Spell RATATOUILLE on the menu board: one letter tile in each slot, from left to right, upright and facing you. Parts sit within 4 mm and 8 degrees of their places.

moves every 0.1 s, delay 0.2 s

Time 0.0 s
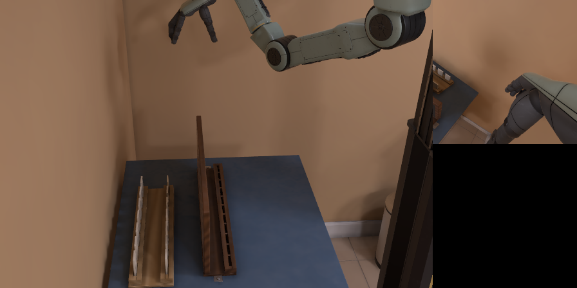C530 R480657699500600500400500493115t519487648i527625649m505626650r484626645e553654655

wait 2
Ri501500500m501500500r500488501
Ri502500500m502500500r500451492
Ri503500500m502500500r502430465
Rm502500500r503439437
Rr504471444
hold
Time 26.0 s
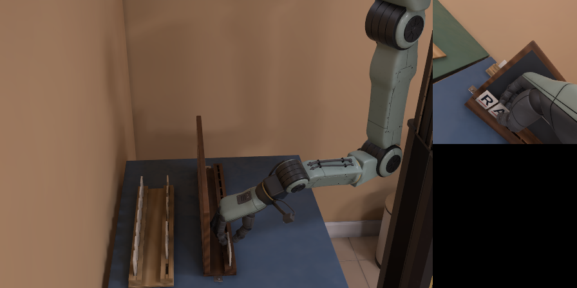C530 R509746545482597515402484490021t519535649i530575650m509576650r487550572e619709590

R507471500501498500500r500499505
R509460499503496501500r500499504
R509450497504492503500
R505445494507487504500
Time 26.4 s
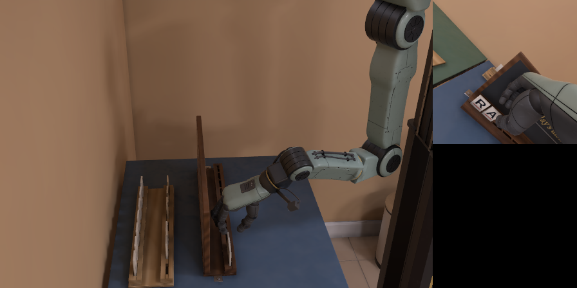C530 R512733545481597516402483486027t519533648i530579650m509580650r487549578e619709590

R498444492510483505500
R486446490514480505500
R476452489518478505500
R469465488520477504500
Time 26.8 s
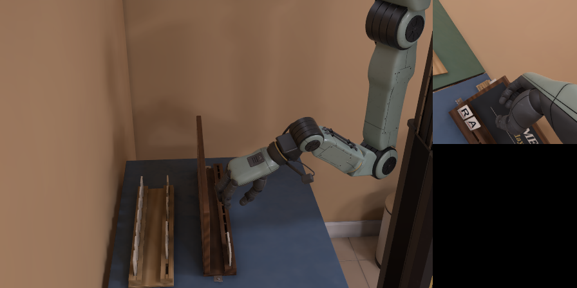C530 R510708542468592524411480460027t519533648i530579650m509580650r487548579e611709585

R465477488521478503500
R465489490522478501500
R466498491522478498500
R467506491522478497500
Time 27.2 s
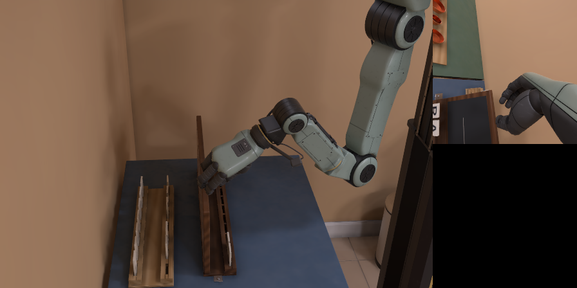C530 R495697537454580538431495427027t519533648i530579650m509580650r487548579e594707574

R469512492521478496500
R472516493520478494500
R473518493520477493500
R474520493519476493500
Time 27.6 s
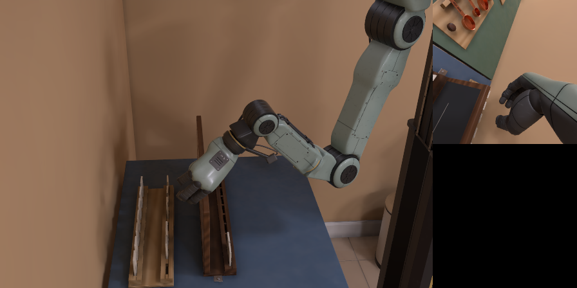C530 R480701534445569546460526412027t519533648i530579650m509580650r487549579e580702568

R475522494518476492500
R476522495516475491500
R477523495515474491500
R479523495514474491500
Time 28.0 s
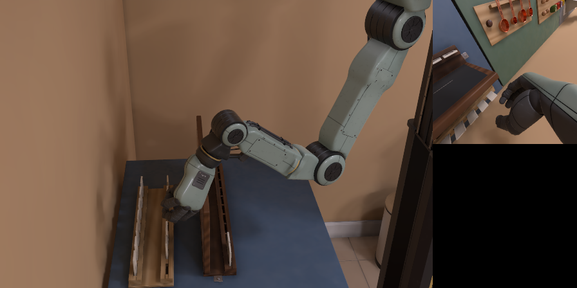C530 R469710531436564543498554416027t519533648i530579650m509580650r487549579e569697564

R479522496512473491500
R479522496510472490500
R480523497509472490500
R482522498508472490500
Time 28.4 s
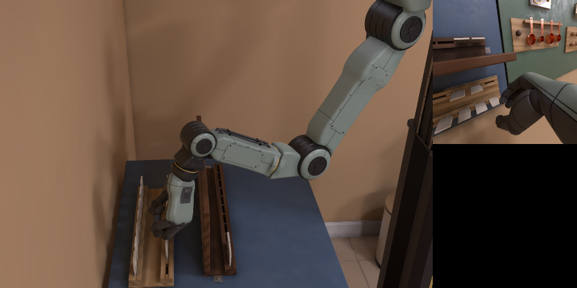C530 R459721528430566528538567436027t519533648i530579650m509580650r487549579e557690561

R483521498506471490500
R484519498504473491500
R486517499502475492500
R489515499501477493500
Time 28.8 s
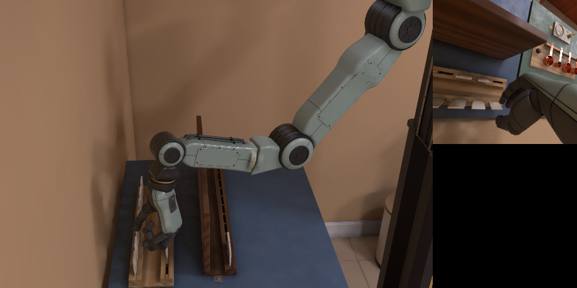C530 R451731526434575505569564467027t519533648i530579650m509580650r487549579e545680559

R491513499500480494500
R493510500499484495500
R495507500499488496500
R497504500499492498500
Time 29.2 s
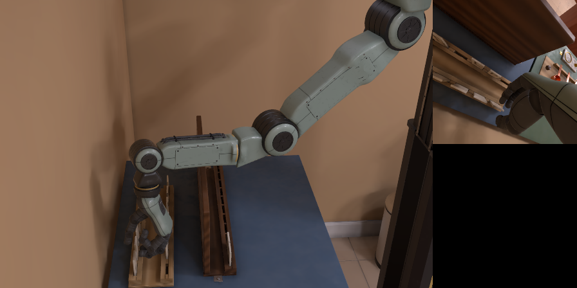C530 R447738525443581486582557491027t519533648i530579650m509580650r487549579e535669559

hold
hold
R500501500i500501500m500499500
R500509500t500503500i500497500m500496500
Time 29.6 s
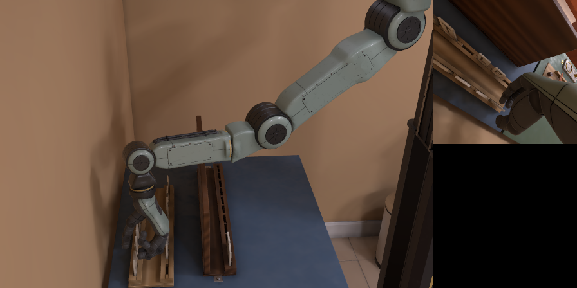C530 R446739525445582481583555496027t519533648i530579650m509580650r487549579e533666559

R500517500t500504500i500496500m500495500
R500519500t500504500m500495500
R500517500t500504500i500496500m500494500
R502512500i500496500m500494500
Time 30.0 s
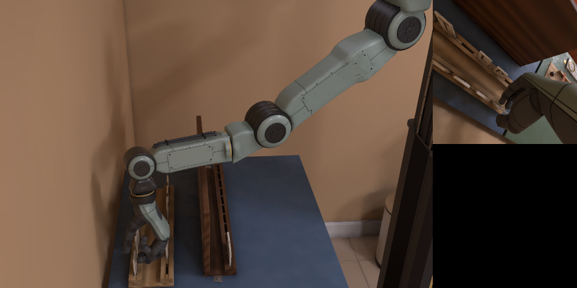C530 R446745525445582482583555496020t519536648i530575650m509575650r487549579e532665558

R503507500t500503500i500496500m500494499
R503503501t500503500i500496500m500494499
R503501501t500504500i500496500m500495500
Rt500504500i500496500m500495500
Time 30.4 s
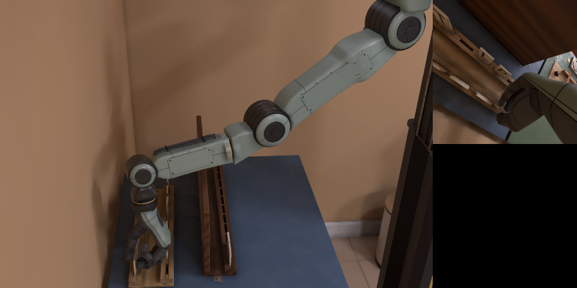C530 R447749525445582482583555496011t520540648i530571650m509568649r487549579e532665558

Rt500499500i500495500m500501500
R500500500i500495500
R500499500i500495500
R502492500t500505499i500500499m499497499
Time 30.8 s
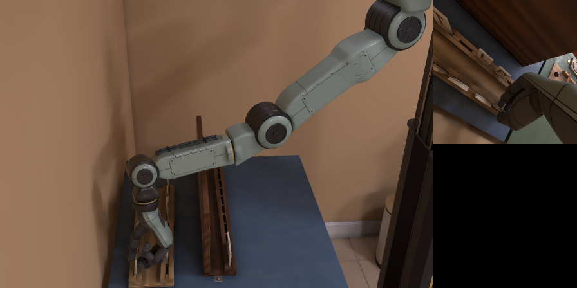C530 R448749525445582482583555496008t519539649i531566650m509567650r487549579e533666559

R503483500t501510498i499499499m499495499r500500498
R500473500500501501500t501514497i499498498m499493498r500500496
R497465500501502502500t501509497i499497498
R498467502501506504500t500507498i499495498r500500496
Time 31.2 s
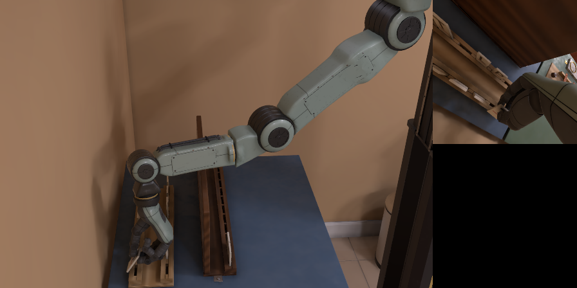C530 R448741525445581482583556495002t520544648i530566650m508564649r487549577e535670559

R501472503501511506500r500500497
R504473504501513507500r500500497
R506473504500514508500r500501497
R511475506499518509500
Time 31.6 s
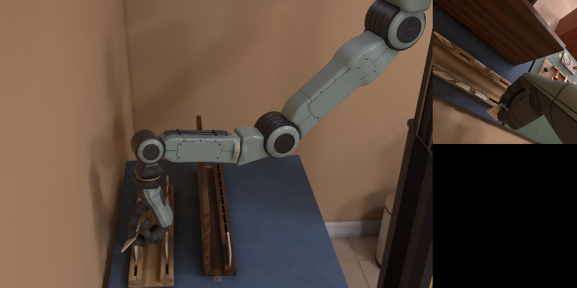C530 R448727526436576491577562485001t520544648i530565649m508564649r487549573e541675560

R515476507498521509500t500508498r500501497
R518476508497523509500
R521476509496525510500m500496498r500501497
R524476509494527511500
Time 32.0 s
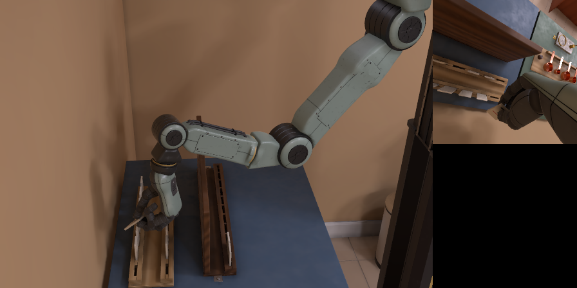C530 R454715530426567510559571462001t520544648i530565649m508564649r487550570e550685561

R527476510491528512500
R529476511490528512500r500501499
R530477511488528512500
R531478512486527512500
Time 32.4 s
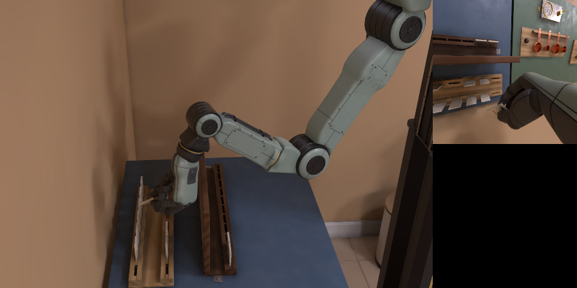C530 R465704536425557534525571434001t520544648i530565649m508564649r487551568e563694563

R532479512485526511500
R532480512484526511500
R532481512483525511500
R532484512482524510500
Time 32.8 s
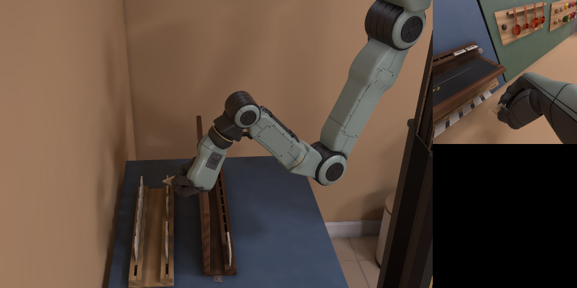C530 R480694542432555550483554417001t520544648i530565649m508564649r487551567e576701567

R532486513480523509500
R532491513479523508500
R531497514478522507500
R529505513478522505500
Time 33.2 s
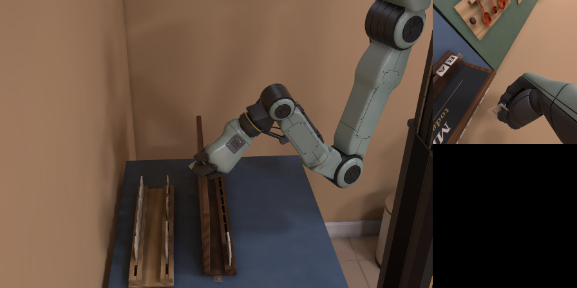C530 R495688548443563554447523418001t520544648i530565649m508564649r487551567e589706572

R527516513477522502500
R523527513477522499500
R518535513478522497500i500497499
R514543512478523496500
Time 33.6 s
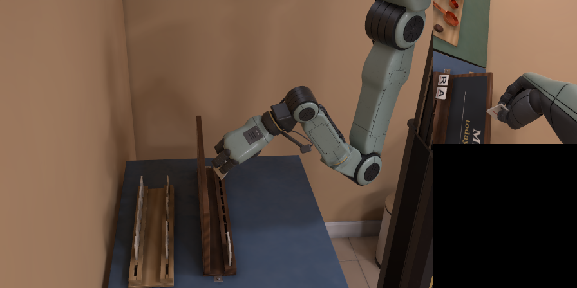C530 R508695553458579545422494438001t520544648i530565649m508564649r487551567e606709582

R510551511478523495500
R506555509480522495500
R500558506482520495500
R495555503486516497500
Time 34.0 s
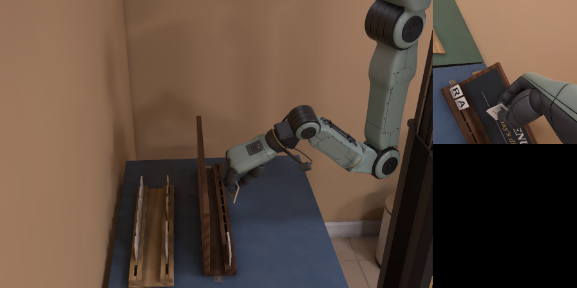C530 R513718558478593528405486472001t520544648i531565649m508564649r487551567e620709590

R492546499491510498500
R492535496496505499500
R493525496
R495516497
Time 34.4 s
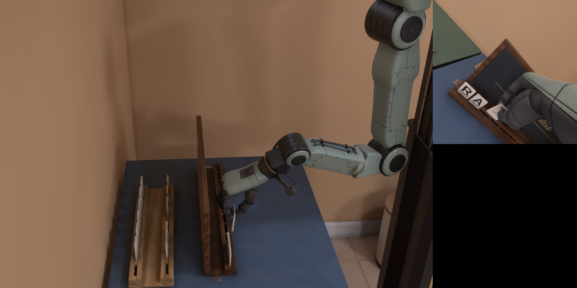C530 R511739557486598517401487491001t520544648i531565649m508564649r487551567e623708591

hold
hold
R500499500
hold
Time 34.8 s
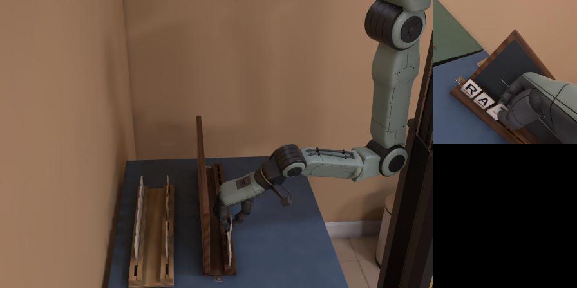C530 R509743557485597517401487491001t520544648i531565649m508564649r487551567e623708591

R499501500499499500500
R497501500499497500500
R496501500499497500500
hold
R500501500
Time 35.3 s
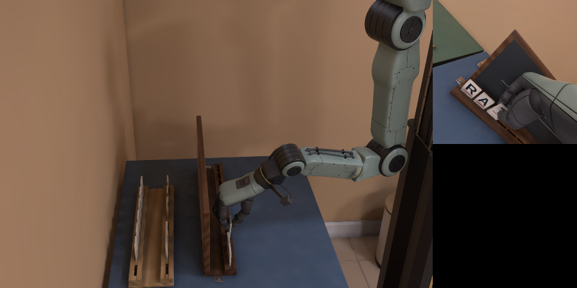C530 R509743556485598515402487488001t520544648i531565649m508564649r487551567e623708590

R500502500
R500504500
R500505500
R500507500
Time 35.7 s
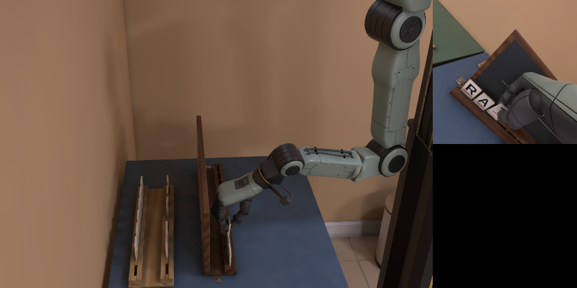C530 R508744556485598515402486488001t520544648i531565649m508564649r487551567e623708590

R499508500
R498508500
R498507500
R498505500
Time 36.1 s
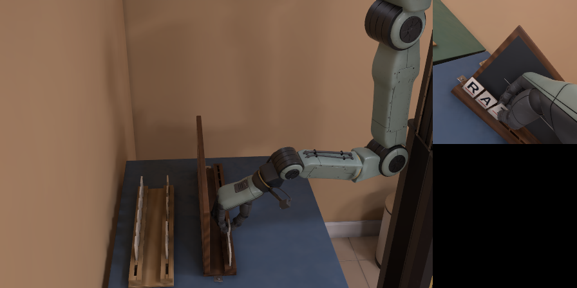C530 R508747556485598515402487488001t520544648i531565649m508564649r487551567e623708591

R499502500m499495497
hold
hold
R501500500t500504499i499498500m500497499
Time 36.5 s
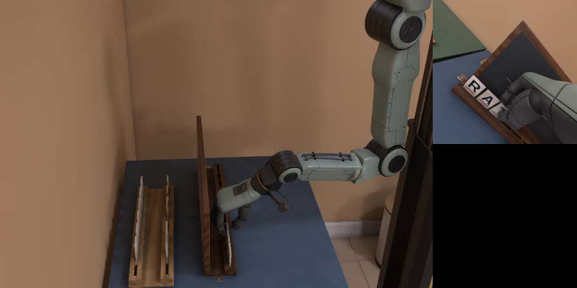C530 R507749556485598515402486488001t520545648i531565649m508564649r487551567e623708590

R501499500500500501500t500501500i500499500m501500500
R501499500t500499500i500501500m500501500
R501500500500500501500m500501500
Rt500499500i500501500m500501500
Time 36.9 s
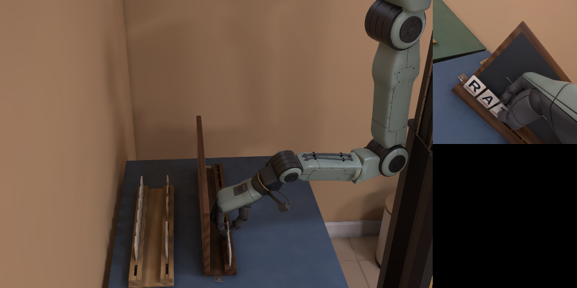C530 R508749556484598515402486488002t520544648i531565650m508565650r487551567e624708591

R500500500500500501500t500499500i500502500m500501500
Rt500495500i500505500m500504500
R500498501500500501500t500491500i500509500m500511500r500498505
R501493501t500490500i500511500m500512500r500499506
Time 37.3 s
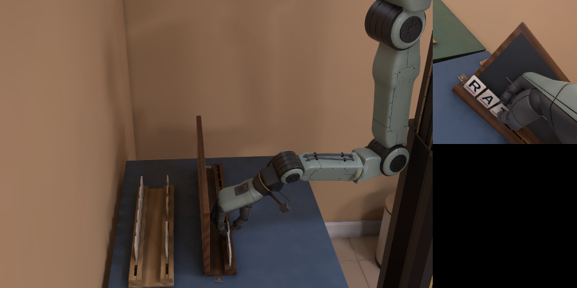C530 R508749556483597515402484488005t519542648i531567650m508566650r487551567e625708591

R502486500t500494500r500500508
R504477500t500498500r500499507
R506469500499501500500r500499506
R507458500497502502500m500501500r500498504
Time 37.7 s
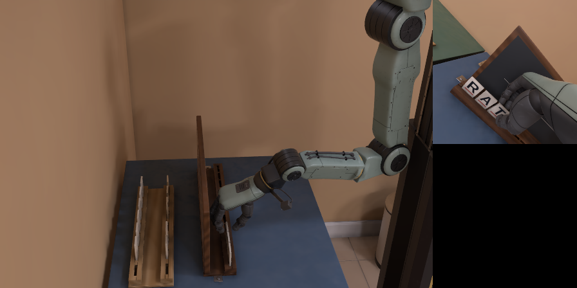C530 R508744557482597515402484488026t519533648i531578650m508578650r487550574e625708591

R506447501495503505500
R502442502492505507500
R496441502489508509500
R484445503485511510500
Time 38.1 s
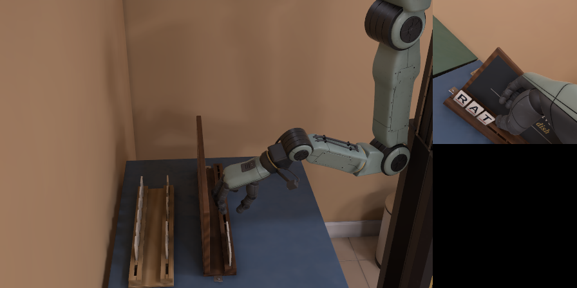C530 R511724557477597509403478493027t519533648i531579650m508579650r487548579e625708591

R471453504482513510500
R456467505479516507500
R445481506478517504500
R440495507478517499500
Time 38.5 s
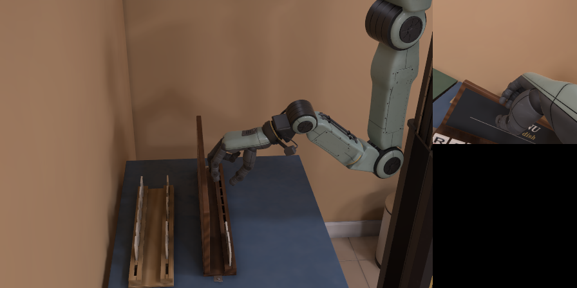C530 R501701557463593491408465517027t519533648i531579650m508579650r487548580e613709586

R439505507478516495500
R439512508478517492500
R442516509478518489500
R447519509479518486500
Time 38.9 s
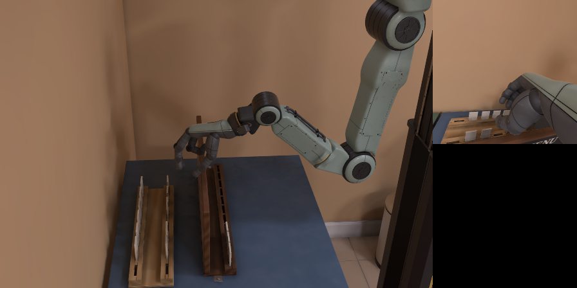C530 R475699559462587469415481550027t519533648i531579650m508579650r487548580e588706580

R452521509479518484500
R459522510480518483500
R465522511482519482500
R472521512483520482500
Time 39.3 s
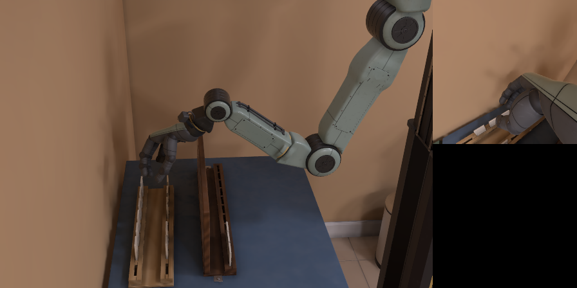C530 R452707562471581450433520571027t519533648i531579650m508579650r487548580e565697580

R478519512484521483500
R483518513485523484500
R488517513486524485500
R494515513487525487500
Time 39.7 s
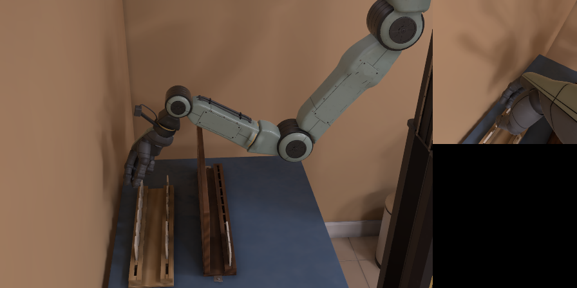C530 R440716567474574437467554577027t519533648i531579650m508579650r487548580e549687583

R498514514488527488500
R501513514488527487500
R503513512489527487500
R504512512491527486500
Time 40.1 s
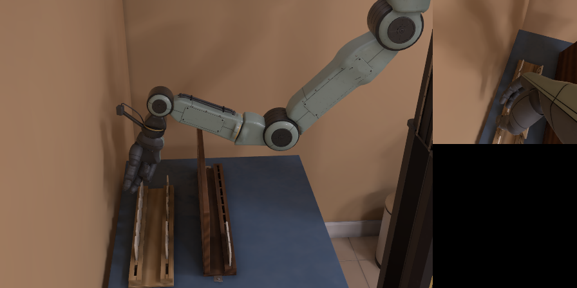C530 R437723573463567435510572569027t519533648i531579650m508579650r487548580e543682587

R505513511491526485500
R506512510492526484500
R507512510493526483500
R507512510493526483500
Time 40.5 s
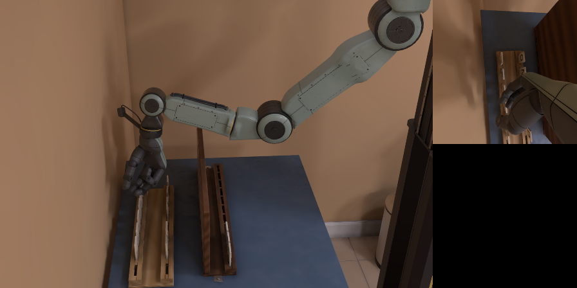C530 R439728578452567443550574544027t519533648i531579650m508579650r487548580e538677590

R506514509494526484500
R505513507496522486500
R504511505497518490500
R502509504498514493500
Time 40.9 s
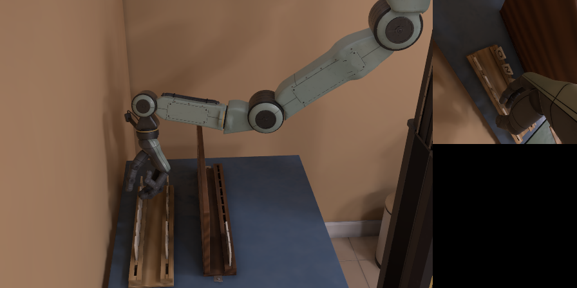C530 R441735583449574456579560511027t519533648i531579650m508579650r487548580e532670593

R502507503499510495500
R501503501499505498500
hold
R499500500500500500500
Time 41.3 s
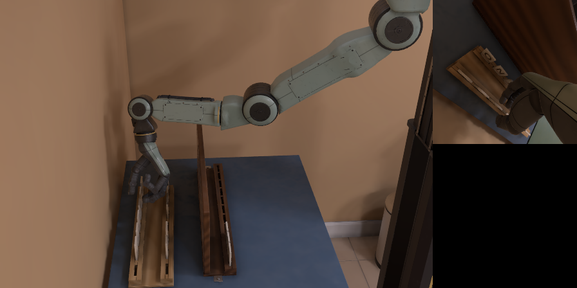C530 R442739585449578464585552493027t519533648i531579650m508579650r487548580e531668594

hold
hold
R501509500t500501500m500499500
R500518500t500504500i500496500m500495500
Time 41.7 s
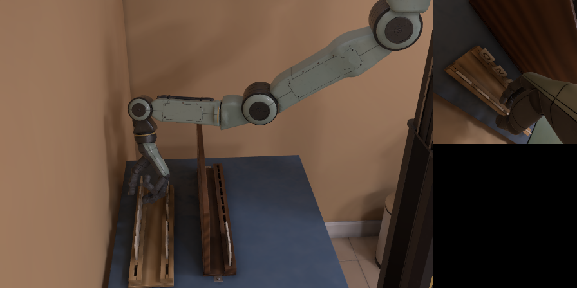C530 R442739585449578464585552493027t519533648i531579650m508579650r487548580e530668594

R500520501
R501517501t500504500m500495500
R502512500t500503500i500496500m500495500
R502506500t500503500i500496500m500495500
